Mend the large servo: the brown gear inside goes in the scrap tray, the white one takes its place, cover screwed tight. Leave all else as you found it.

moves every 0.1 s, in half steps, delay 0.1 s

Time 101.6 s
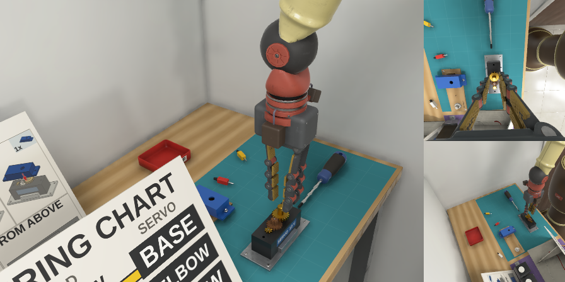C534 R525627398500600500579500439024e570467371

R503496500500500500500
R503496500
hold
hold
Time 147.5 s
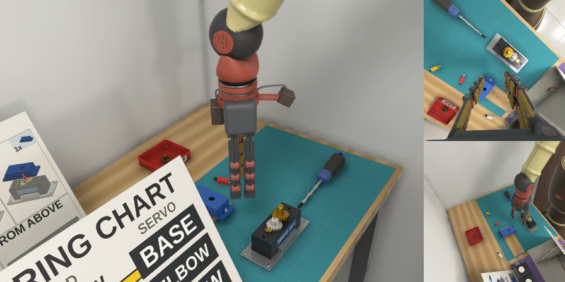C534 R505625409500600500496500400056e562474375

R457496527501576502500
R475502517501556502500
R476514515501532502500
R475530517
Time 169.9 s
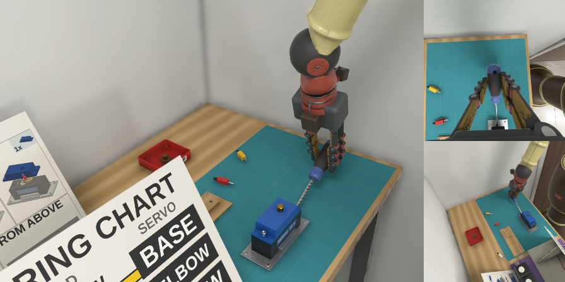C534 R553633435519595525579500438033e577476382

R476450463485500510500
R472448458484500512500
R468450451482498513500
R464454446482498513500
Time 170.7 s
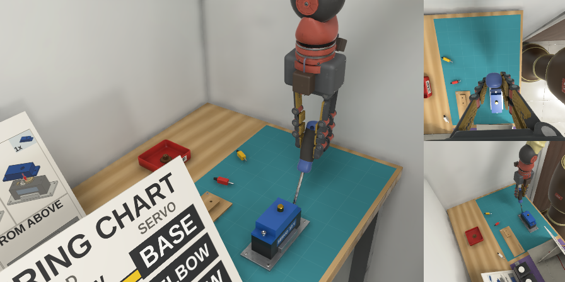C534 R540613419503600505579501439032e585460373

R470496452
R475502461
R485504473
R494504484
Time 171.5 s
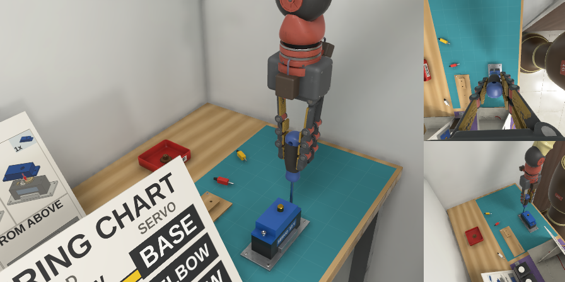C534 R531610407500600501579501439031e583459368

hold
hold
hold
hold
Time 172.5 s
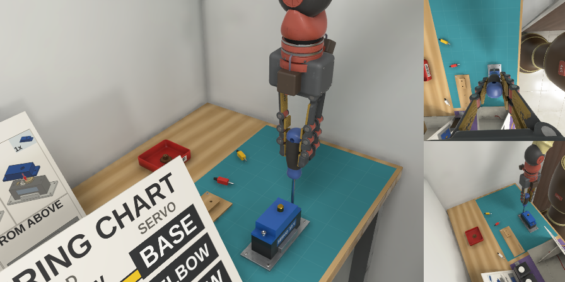C534 R532608408500600500579500439031e585457368

R504466502500452500500
R503460500500436500500
R503454500500422500500
R500452500500414500500
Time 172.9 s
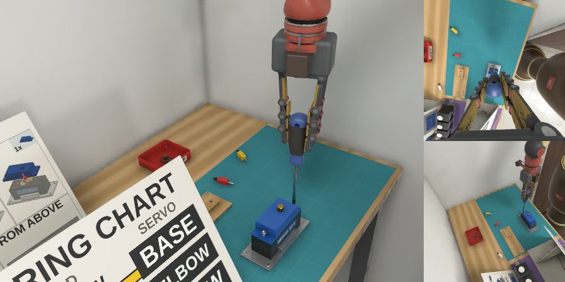C534 R533601408500600500595500469031e589454365

R494464490498420501500
R486480481498432501500
R486498481500446500500
R491508489500458500500
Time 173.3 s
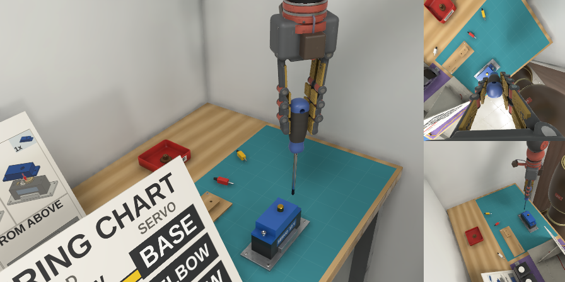C534 R532594406500600500596500526031e592452362

R498508494498476501500
R502500499
hold
hold
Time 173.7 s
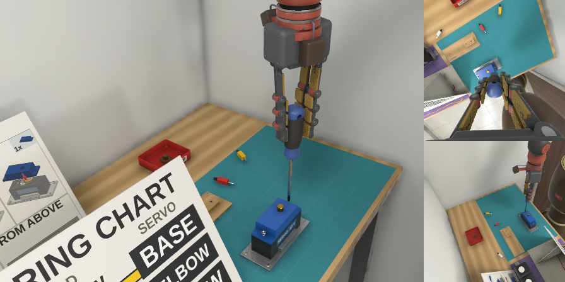C534 R530596405500600500589500545031e591452362

hold
hold
R503498503
hold
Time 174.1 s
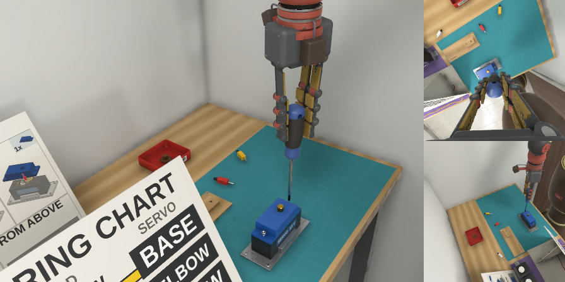C534 R530596405500600500589500545031e591452362

R504496502
hold
hold
hold
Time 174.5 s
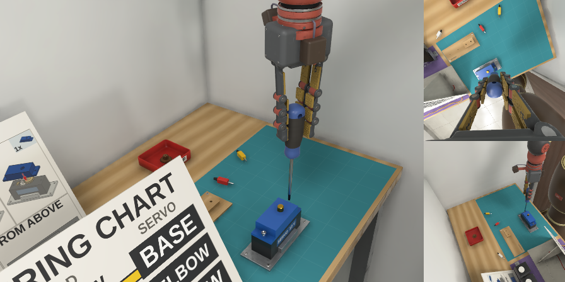C534 R530596405500600500589500545031e591452362

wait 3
R503502500
R506508500
R506508500
R503506500
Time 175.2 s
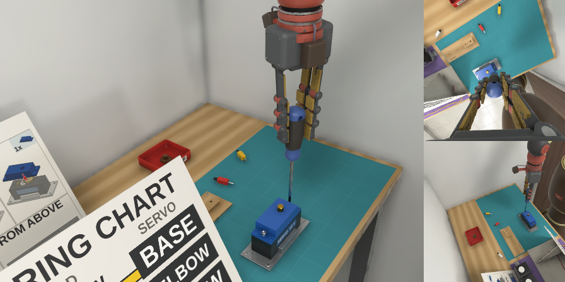C534 R530597405500600500589500545031e590453363

R503506500
R503506500
hold
hold
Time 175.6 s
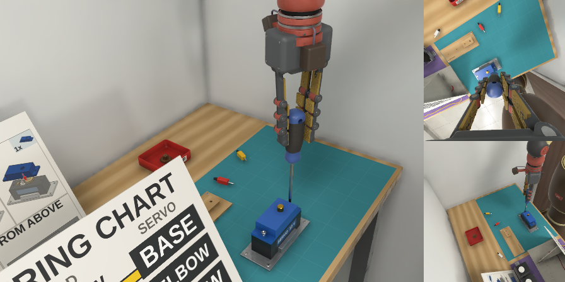C534 R530598405500600499589500545031e589453363

R503502497503550500500
R505504496503598500500
R502504499502616499500
R503504500500618500500
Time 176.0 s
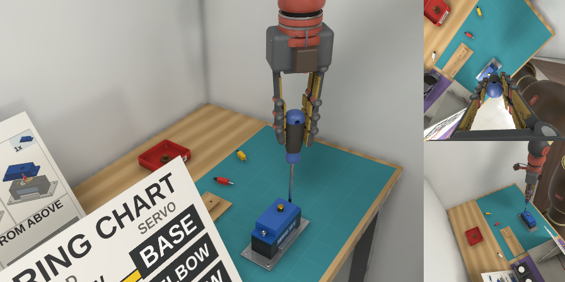C534 R530598405500600500600500500031e589453363

R503504500500618500500
R503504497501620502500
R503504497501620502500
R503504497501618502500
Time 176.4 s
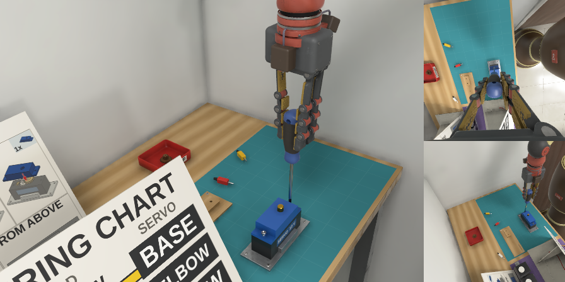C534 R530598405500600500564500423031e589453363

R500504500500618500500
R498502501500620500500
R500502503500620500500
R501502502501618502500
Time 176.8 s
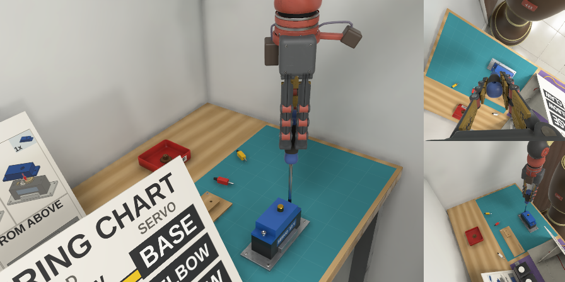C534 R530598405501600500480500402031e588454363

R504502499503618503500
R504502499503618503500
R503502503501618502500
R501502502501620502500
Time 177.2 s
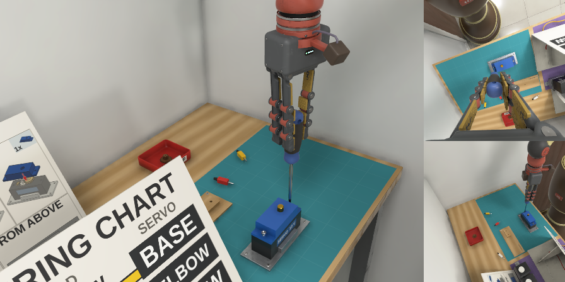C534 R530598405500600500412500452031e589453363

R500502500503620500500
R501502502503618500500
R504502505501618502500
R507502502503618503500
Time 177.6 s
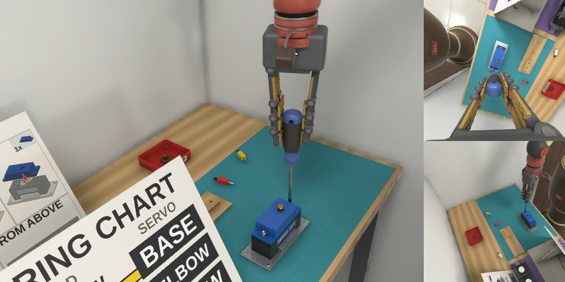C534 R530598405501600499408501538031e588454364

R504502499504618502500
R503502500503618500500
R503502500503620500500
R503502500503612500500
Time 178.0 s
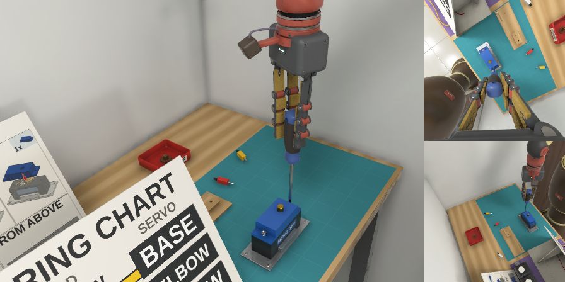C534 R530598405500600499471501596031e589454364

R506502500501570502500
hold
R504502502501504502500
hold
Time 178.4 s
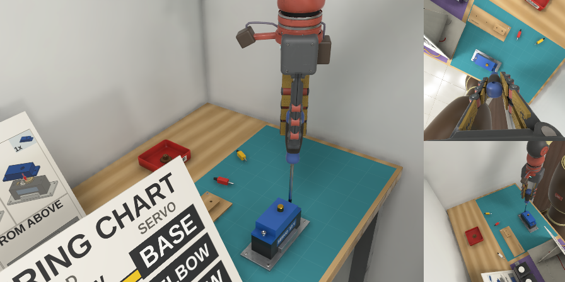C534 R530598405500600499512501599031e589453363

R503500500
R503496500
R503492497503492500500
R503490500501452502500
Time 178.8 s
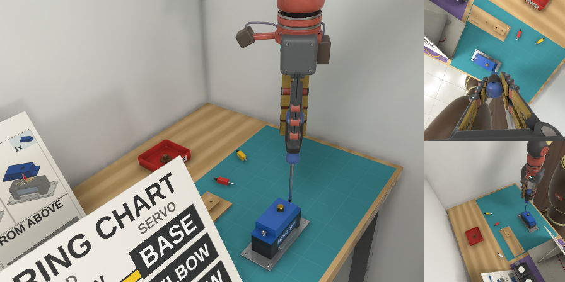C534 R530598405500600500512500599031e589453363

R501492502500408500500
R503496500500388500500
R501498502498386501500
R503496500498386501500
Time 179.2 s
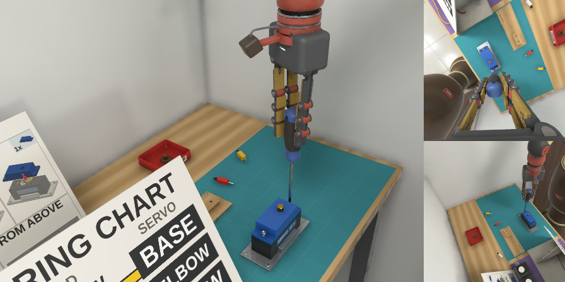C534 R530598405500600501448500585031e589453363

R503496500498384501500
R500496497500384500500
R500496497500384500500
R500496497500384500500
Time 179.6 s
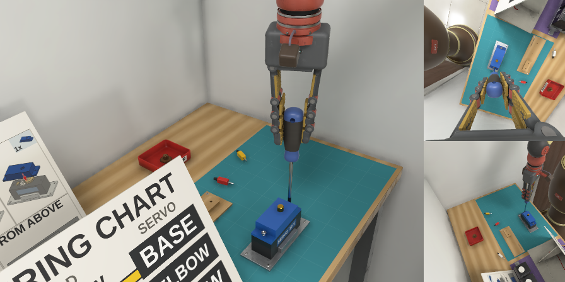C534 R530598405500600500401500515031e589453363

R503498500498384501500
R504498502498384501500
R504498502498384501500
R502496499500384500500
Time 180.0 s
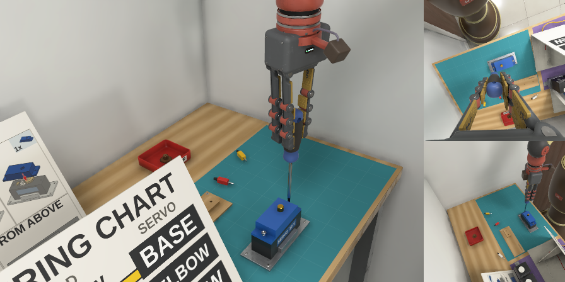C534 R530598405500600500425500434031e589453363

R502496499500384500500
R503496497500384500500
R506496500498384501500
R504496502498384501500
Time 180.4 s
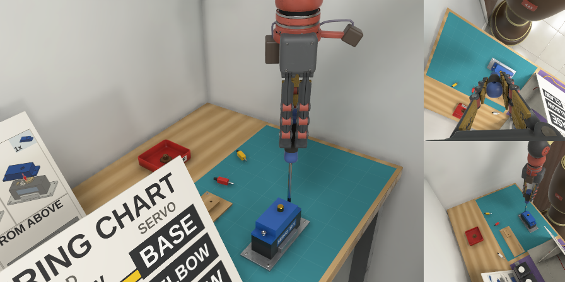C534 R530598404501600500503500400031e589453363

R506498500500386503500
R506498498501384502500
R503496500500384500500
R503496500500384500500
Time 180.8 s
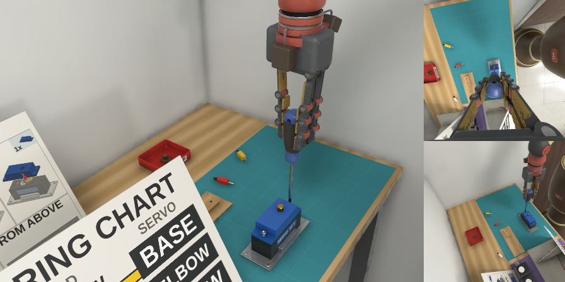C534 R530598404500600500578500438031e590453362

R503498503498392501500
R504502502498432501500
R503506500500484500500
R503504500500544500500
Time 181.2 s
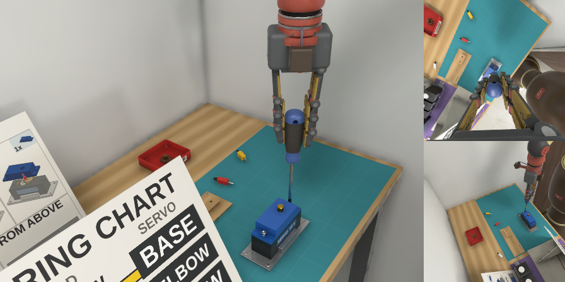C534 R530598405500600500600500495031e589453363

R502502499500592500500
R503502497501614502500
R503502497501618502500
R500502500500618500500
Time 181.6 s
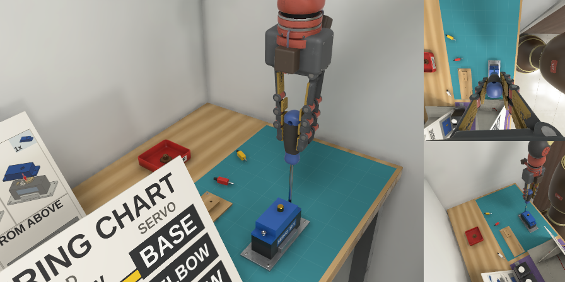C534 R530598405500600501575500434031e589453363

R500502500500618500500
R498502501500618500500
R500502500501618502500
R501502502501618502500
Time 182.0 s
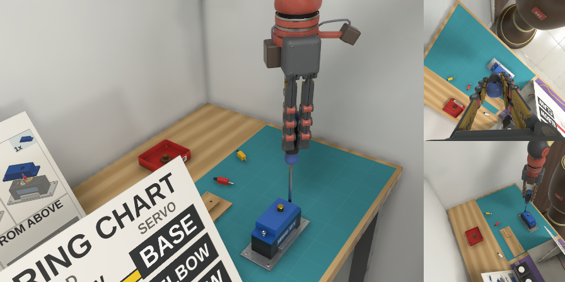C534 R530599405501600500498500400031e588454363

R503502500503618503500
R503502500503618503500
R503502503501618502500
R501502504501618502500
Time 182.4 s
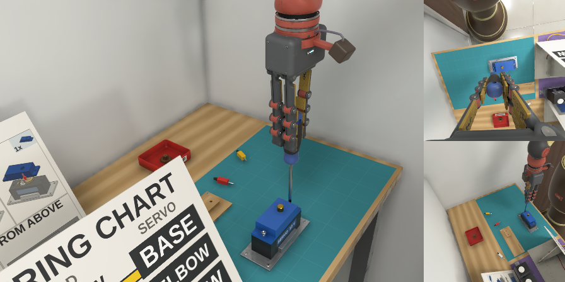C534 R530599405501600500422501437031e588454363

R503502503501618502500
R506502500503618503500
R504502499504618502500
R501502502503618500500
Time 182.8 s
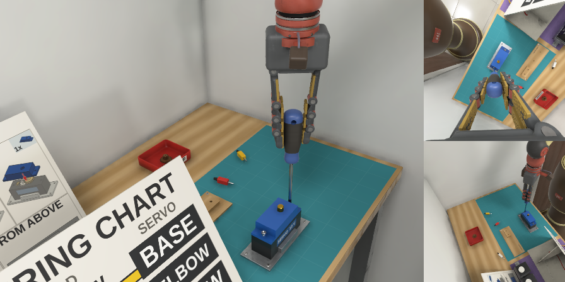C534 R530599405500600500402500519031e588454364

R504502502501618502500
R505502503501618502500
R503502500503618500500
R504502499503618500500
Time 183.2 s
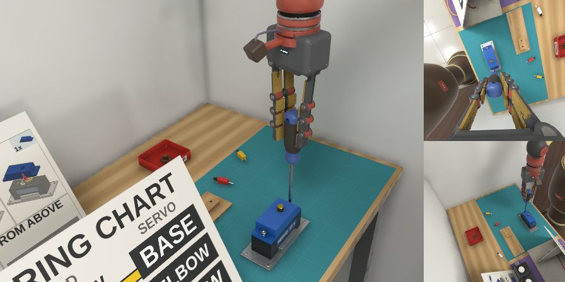C534 R530599405500600499451501587031e589454364

R504500499503610500500
R506496500501570502500
R506492500501518502500
R501490502500458500500
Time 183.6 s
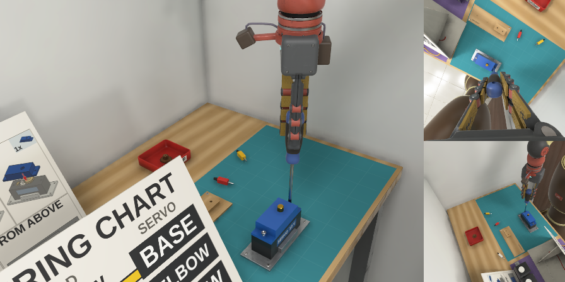C534 R530599405500600500512500599031e589453363

R500492503500410500500
R500496500500388500500
R500498497500384500500
R503496500498384501500
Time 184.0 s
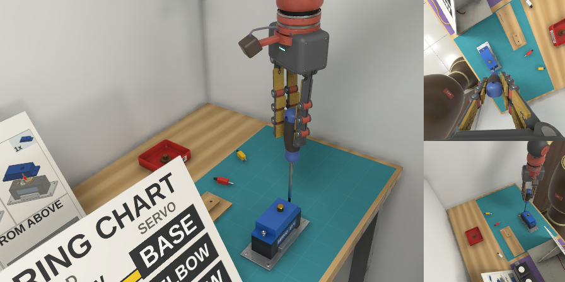C534 R530598405500600500448500585031e589453363

R503496500498384501500
R501496502498384501500
R502496499500384500500
R500498497500384500500
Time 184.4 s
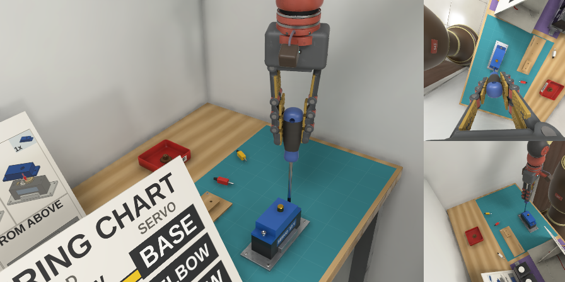C534 R530598405500600500401500515031e589453363

R503498500498384501500
R504496499498384501500
R503496500498384501500
R502496499500384500500
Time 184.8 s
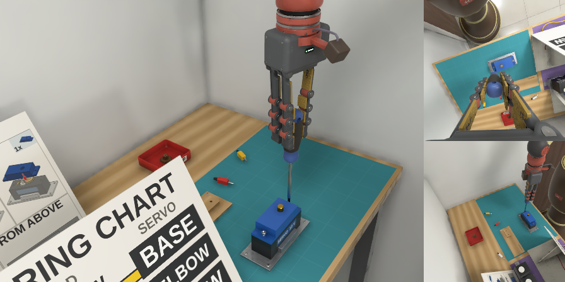C534 R530598405500600500425500434031e589453363

R502498499500386500500
R505496496501384502500
R506496500498384501500
R506496500498384501500
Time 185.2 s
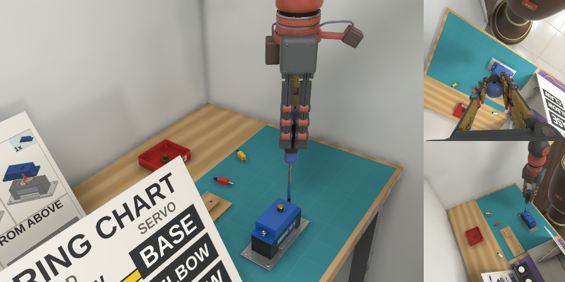C534 R530598404500600501503501400031e589453362

R504498502498384501500
R503498500500384500500
R504496499501384502500
R506496500500384503500
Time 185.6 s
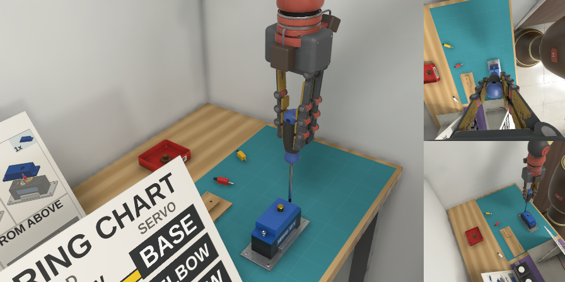C534 R530598405500600500578500438031e589453363

R505496503498392501500
R503496500500432500500
hold
hold
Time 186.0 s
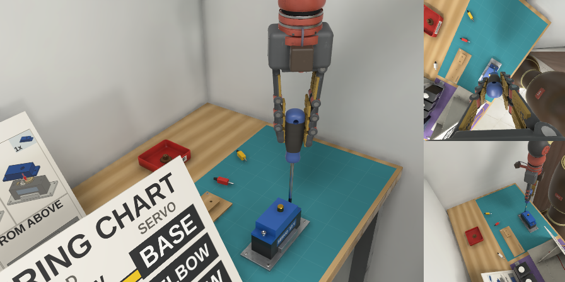C534 R530598405500600500600500496031e590453363

R503496500500500500500
hold
R501502502
R501506502500508500500
R503506500500548500500
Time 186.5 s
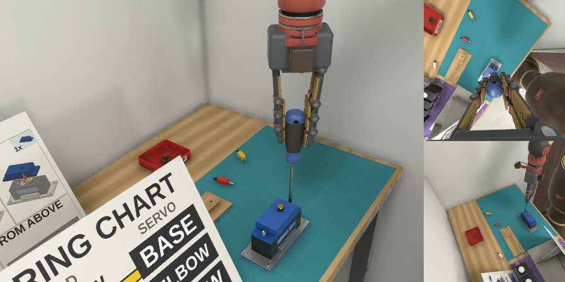C534 R530598405500600500600500496031e589453363

R503502500500592500500
R503502500500612500500
R502502499500616500500
R500502500500618500500
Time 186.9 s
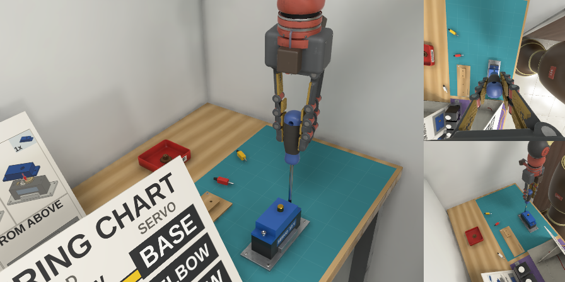C534 R530599405500600500582500443031e589454363

R503502497501618502500
R502502499501616502500
R502502499501616502500
R500502503500618500500
